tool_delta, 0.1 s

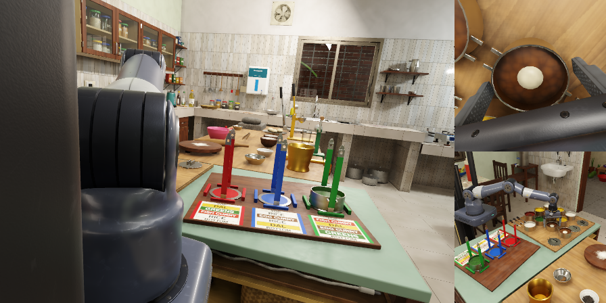R -276 265 963, 0 100 0, 55 0 -83, 110. Base. Camera 316, 2 22 98, 100 -9 0

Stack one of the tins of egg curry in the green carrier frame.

R499500506500500500500 B500500500
